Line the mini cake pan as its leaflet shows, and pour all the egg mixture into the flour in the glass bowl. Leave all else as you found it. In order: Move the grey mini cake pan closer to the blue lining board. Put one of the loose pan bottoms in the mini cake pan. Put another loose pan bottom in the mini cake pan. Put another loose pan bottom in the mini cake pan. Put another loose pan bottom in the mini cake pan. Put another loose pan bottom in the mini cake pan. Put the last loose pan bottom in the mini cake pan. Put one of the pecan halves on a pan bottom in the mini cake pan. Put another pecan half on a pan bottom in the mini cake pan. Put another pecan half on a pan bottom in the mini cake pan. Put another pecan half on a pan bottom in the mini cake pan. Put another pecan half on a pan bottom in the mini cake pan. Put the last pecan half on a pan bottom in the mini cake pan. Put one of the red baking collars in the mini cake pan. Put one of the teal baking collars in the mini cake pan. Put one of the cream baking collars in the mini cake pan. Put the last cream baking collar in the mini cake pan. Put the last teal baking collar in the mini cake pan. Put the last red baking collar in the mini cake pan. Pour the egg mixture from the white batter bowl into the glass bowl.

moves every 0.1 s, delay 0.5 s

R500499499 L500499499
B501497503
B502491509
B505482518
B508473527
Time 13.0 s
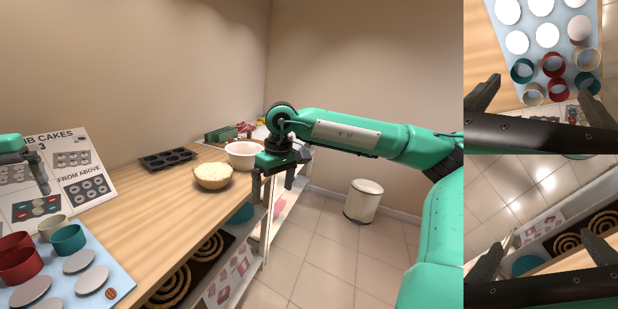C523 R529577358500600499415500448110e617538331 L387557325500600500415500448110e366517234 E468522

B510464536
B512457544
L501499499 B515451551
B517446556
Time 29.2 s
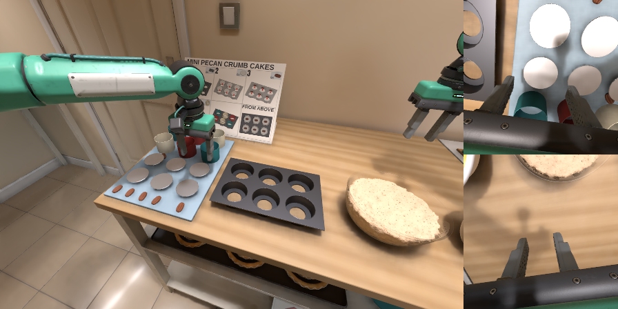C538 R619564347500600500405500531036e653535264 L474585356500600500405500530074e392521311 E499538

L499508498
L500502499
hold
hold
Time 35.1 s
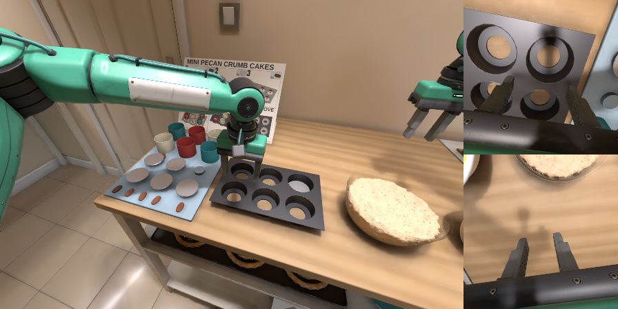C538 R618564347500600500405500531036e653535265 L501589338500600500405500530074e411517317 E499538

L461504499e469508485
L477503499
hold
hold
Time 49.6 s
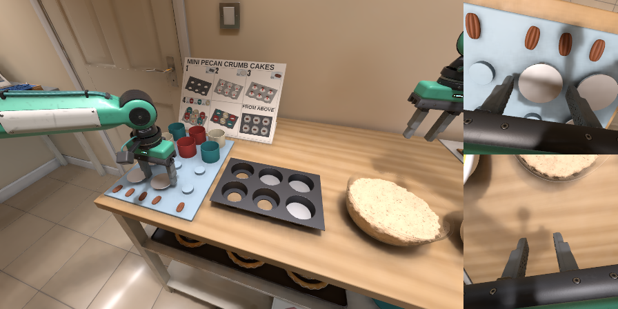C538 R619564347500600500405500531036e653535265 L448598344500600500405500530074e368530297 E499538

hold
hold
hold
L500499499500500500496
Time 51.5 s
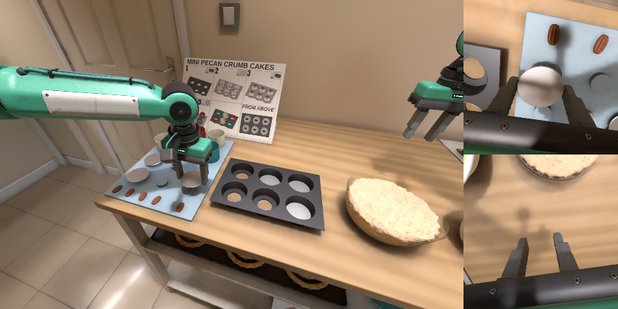C538 R619564347500600500405500531036e653535265 L479591336499600500405499531063e393519311 E499538

L548502487e547499508
L541504488
L523503493
L506500497
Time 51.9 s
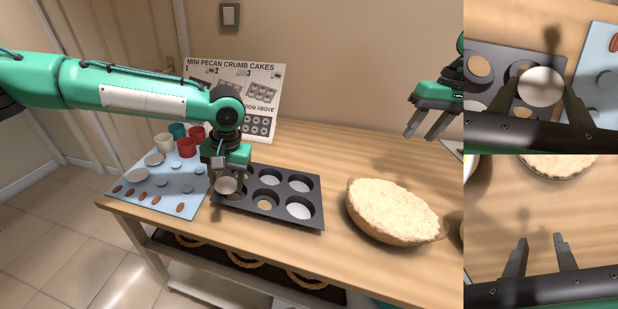C538 R618564347500600500405500531036e653535265 L502591330499600500405500530063e415517318 E499538

hold
hold
hold
hold
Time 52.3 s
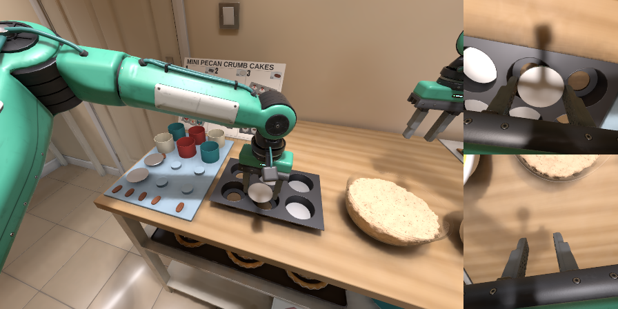C538 R618564347500600500405500531036e652535265 L522593325499600499405500531063e431517320 E499538

L500502500
L499505500
L499505499
L499504499501500500510
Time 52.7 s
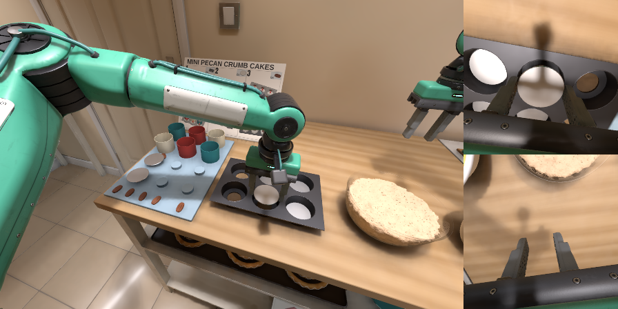C538 R618564347500600500405500531036e653535265 L522593325500600500405500531063e431517320 E499538

L499502499501500500508
hold
hold
hold
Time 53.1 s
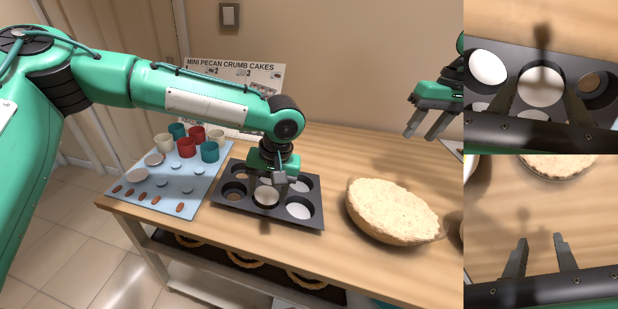C538 R618564347500600500405500531036e653535265 L522594325500600500405500531063e431517321 E499538

hold
L486490506
L471483513500500500503
L460485518e463498494
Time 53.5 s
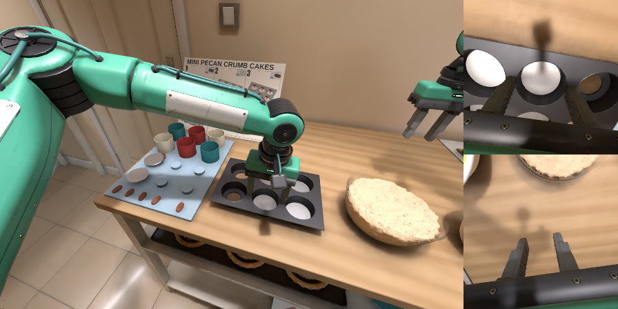C538 R618564347500600500405500531036e653535265 L522595325500600500405500531071e432518321 E499538

L455492520e460501493
L453497522e459505493
L452499522e460508492
L452499522e461509491
L452499522500500500500e464509490
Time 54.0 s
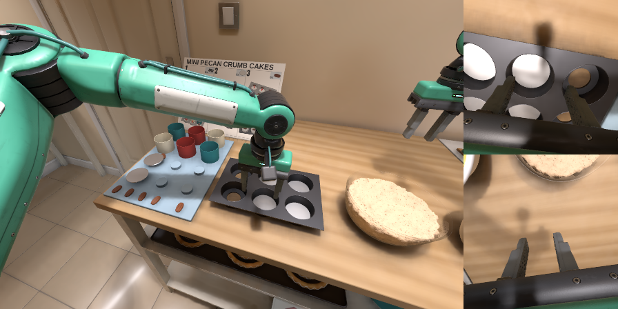C538 R618564347500600500405500531036e652535265 L514591329500600500405500531074e420516319 E499538

L452499523e466508488
L452499523e469510488
L452499522e471510488
L452499522e474509488
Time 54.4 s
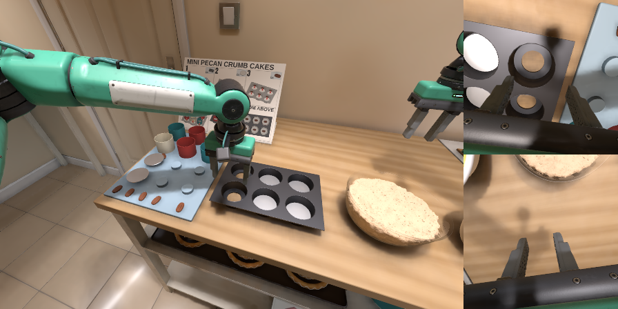C538 R618564347500600500405500531036e653535265 L494589339500600500405500531074e402519315 E499538

L452499523e476509488
L453500522e478510488
L453500522e480510489
L453500522e483511491
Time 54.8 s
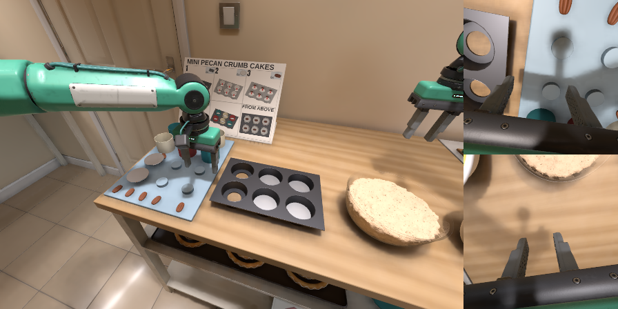C538 R619564347500600500405500531036e653535264 L473589350500600500405500531074e387523309 E499538

L456502521500500500500e486509492
L462504518e490508494
L477503510
hold
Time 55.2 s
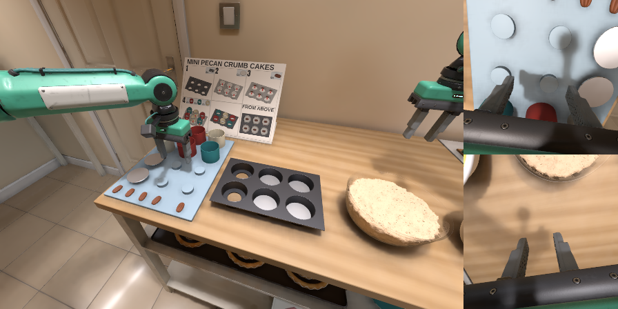C538 R619564347500600500405500531036e653535264 L450589362500600500405500531074e376527303 E499538

hold
hold
L500506499
L499513500
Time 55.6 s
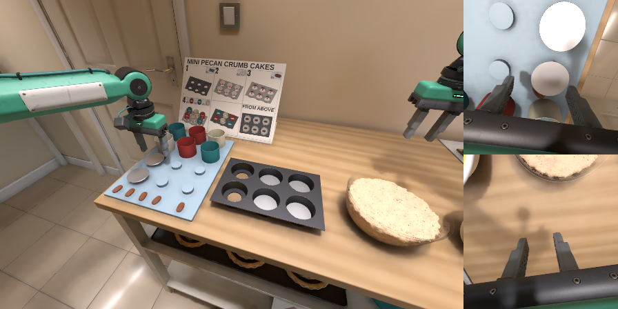C538 R619564347500600500405500531036e653535264 L435591369501600500405501531074e371530300 E499538

L499516500
L500515499
L500510498
L499506499
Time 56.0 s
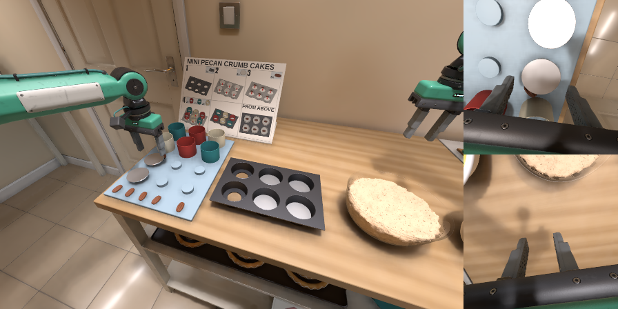C538 R619564347500600500405500531036e653535265 L434591370500600500405500531074e371531300 E499538

hold
hold
L500499499500500500486
hold
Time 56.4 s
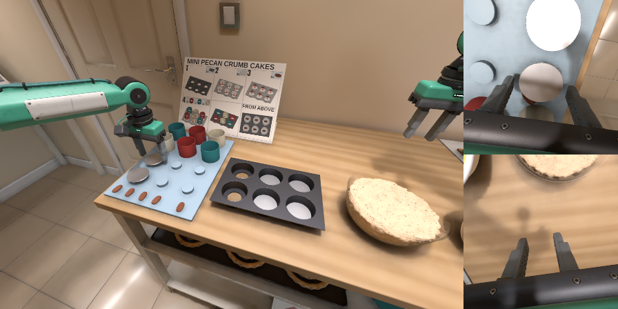C538 R619564347500600500405500531036e653535264 L434598370500600500405500531074e371534301 E499538

hold
hold
hold
L499499499500500500496
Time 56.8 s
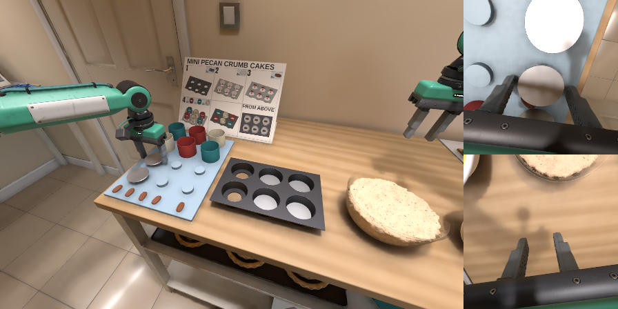C538 R619564347500600500405500531036e653535264 L434599370500600500405500531074e371534301 E499538

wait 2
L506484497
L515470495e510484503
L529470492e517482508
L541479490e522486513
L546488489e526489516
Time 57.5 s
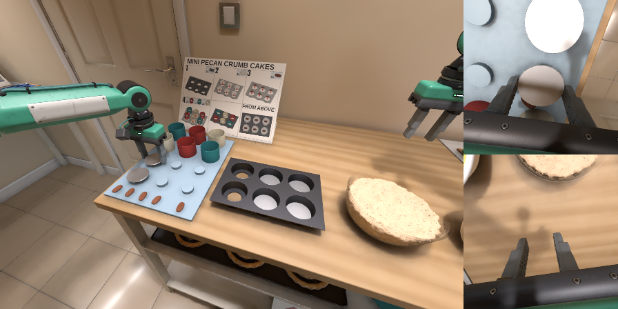C538 R619564347500600500405500531036e653535264 L434599370500600500405500531063e371534301 E499538

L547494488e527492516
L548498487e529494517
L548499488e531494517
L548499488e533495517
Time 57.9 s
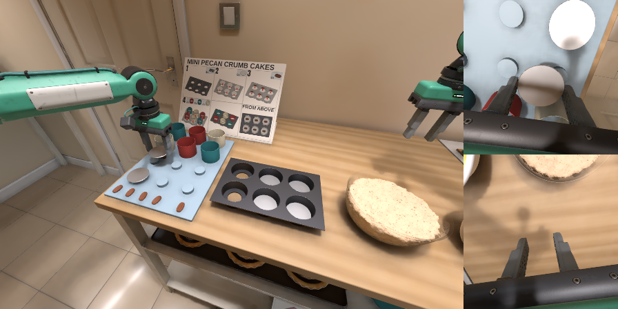C538 R619564347500600500405500531036e653535265 L449588366500600500405500531063e377528304 E499538

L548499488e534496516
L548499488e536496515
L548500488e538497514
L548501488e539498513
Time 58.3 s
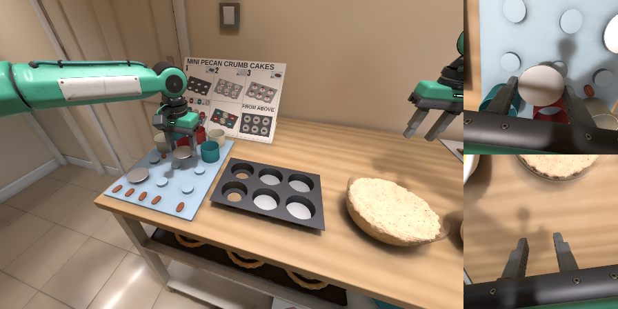C538 R619564347500600500405500531036e653535264 L468587362500600500405500531064e390523311 E499538

L547502488e539500512
L540509489e534503510
L530516491
L516512496
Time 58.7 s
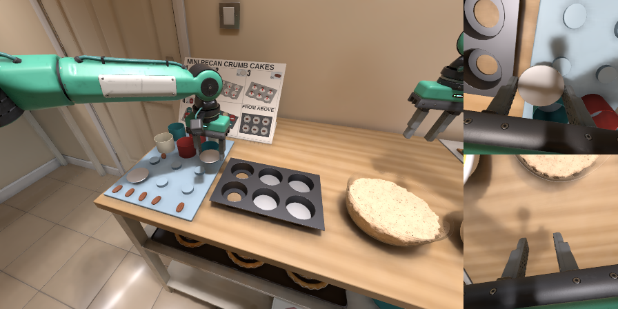C538 R619564347500600500405500531036e653535264 L489587357500600500405500531063e405521317 E499538

hold
L499499498
L499499498501500500500
hold
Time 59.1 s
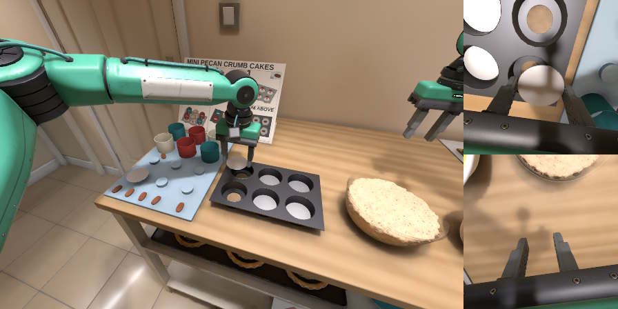C538 R618564347500600500405500531036e652535265 L507591352500600500405500531063e420522321 E499538

hold
L499501500
L498504501
L498505500
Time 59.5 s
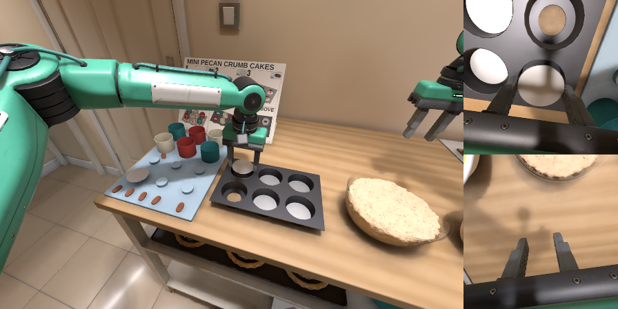C538 R618564347500600500405500531036e653535265 L509592352500600500405500531063e421522322 E499538

L499504499500500500510
L500502499500500500508
hold
L499499499
